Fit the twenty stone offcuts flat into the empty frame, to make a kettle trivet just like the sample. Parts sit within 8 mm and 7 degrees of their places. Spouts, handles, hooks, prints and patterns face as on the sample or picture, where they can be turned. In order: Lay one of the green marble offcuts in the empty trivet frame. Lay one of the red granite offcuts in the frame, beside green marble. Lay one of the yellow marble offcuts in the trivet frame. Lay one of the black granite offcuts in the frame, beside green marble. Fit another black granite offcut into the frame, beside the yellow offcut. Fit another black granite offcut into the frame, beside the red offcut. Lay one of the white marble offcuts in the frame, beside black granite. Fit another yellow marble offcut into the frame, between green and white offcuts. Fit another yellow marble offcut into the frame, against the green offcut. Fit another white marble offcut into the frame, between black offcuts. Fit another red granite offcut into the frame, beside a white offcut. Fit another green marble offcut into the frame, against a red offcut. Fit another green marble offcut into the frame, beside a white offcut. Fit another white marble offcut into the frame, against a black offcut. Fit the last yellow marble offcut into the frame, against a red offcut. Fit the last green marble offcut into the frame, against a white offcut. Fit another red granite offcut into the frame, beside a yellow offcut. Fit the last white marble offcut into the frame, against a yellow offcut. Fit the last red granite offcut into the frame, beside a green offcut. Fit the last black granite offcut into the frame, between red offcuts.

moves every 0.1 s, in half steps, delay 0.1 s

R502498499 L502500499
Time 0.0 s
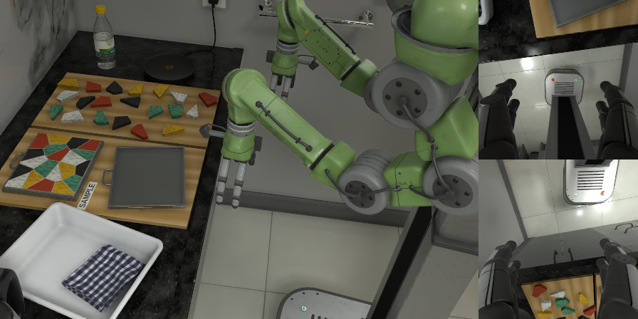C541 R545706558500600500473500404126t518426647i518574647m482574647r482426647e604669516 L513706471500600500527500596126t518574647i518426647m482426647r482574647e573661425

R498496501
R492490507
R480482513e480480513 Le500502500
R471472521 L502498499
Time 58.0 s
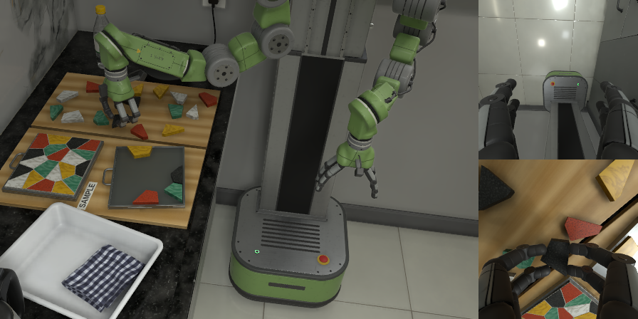C541 R432729550500600500565500424029t518477631i518522630m482520630r482480631e501693574 L589736500500600500401500511126t518574647i518426647m482426647r482574647e625691566

R524494392499498498500
R524496388497496499500
R525496394
R522496405498498501500
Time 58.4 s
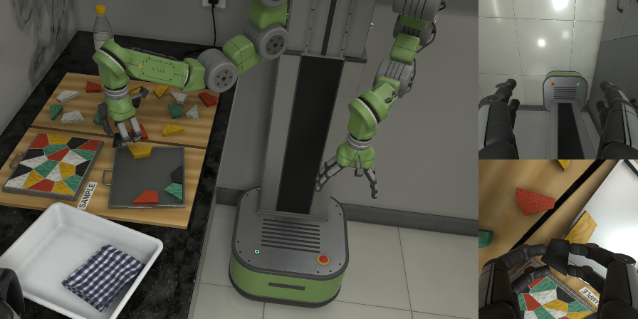C541 R436729526500600500566500425029t518477630i518522630m482520630r482480631e499692565 L589736500500600500401500511126t518574647i518426647m482426647r482574647e625691566

R518496426
R514498444498498501500
R511504462
R507508475
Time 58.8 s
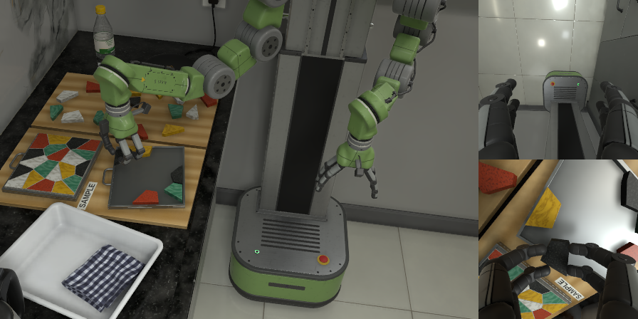C541 R440729510500600500567500426029t518477630i518522630m482520630r482480631e497692556 L589736500500600500401500511126t518574647i518426647m482426647r482574647e625691566

R503508489
R503508496
R502506499
R503502501
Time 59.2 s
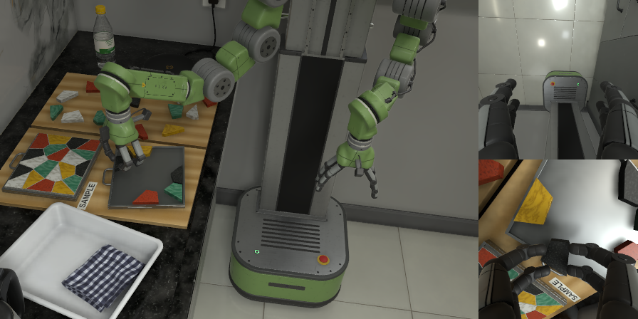C541 R440731508500600500567500426029t518477630i518522630m482520630r482480631e496693555 L589736500500600500401500511126t518574647i518426647m482426647r482574647e625691566

hold
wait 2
R501500502500496500500
R500504500500494500500
R500506500
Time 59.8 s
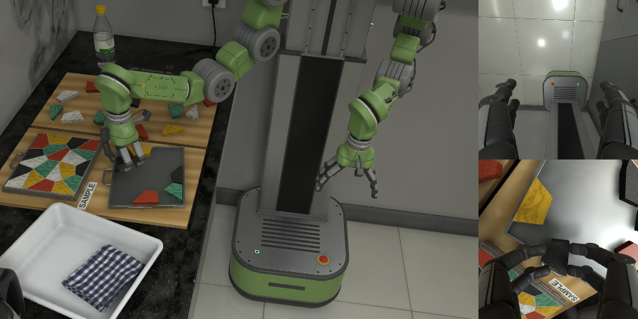C541 R440732508500600500568500426029t518477630i518522630m482520630r482480631e497694555 L589736500500600500401500511126t518574647i518426647m482426647r482574647e625691566

R503508501e503500501
R503512501e503502501
R503514501e503506501
R501512502e501506502
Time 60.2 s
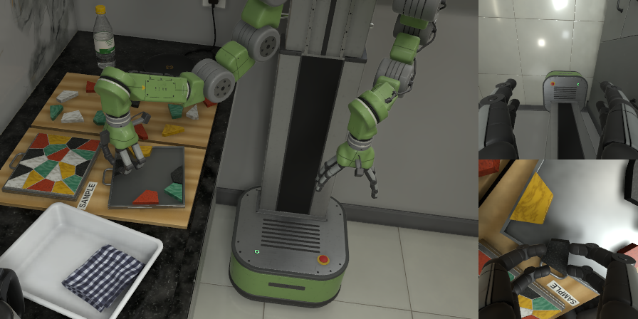C541 R440734508500600500569500427029t518477630i518522630m482520630r482480631e497694555 L589736500500600500401500511126t518574647i518426647m482426647r482574647e625691566

R499506503t500503499i500496499m500496499r500504499
R499504503t500501500i500499500m500499500r500501500
Rt500499500i500501500m500501500r500499500
Rt500498500r500498500
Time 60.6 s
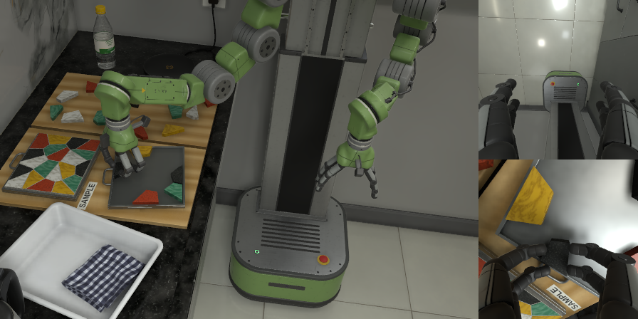C541 R440736508500600500569500427029t518477631i518522631m482520631r482480631e497695555 L589736500500600500401500511126t518574647i518426647m482426647r482574647e625691566

Rt500497500i500503500m500503500r500497500
Rt500497500i500504500m500505500r500495500
Rt500499500i500503500m500505500
hold
hold
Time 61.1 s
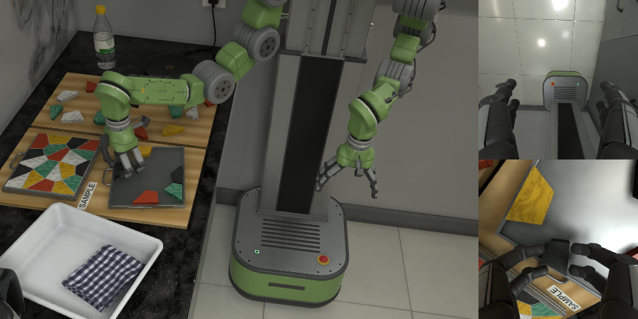C541 R440737508500600500569500427036t518474631i518525631m482524631r482476631e497695555 L589736500500600500401500511126t518574647i518426647m482426647r482574647e625691566

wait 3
R503492501
R502486503
R502482512500504500500
R502478524500512500500r500499500
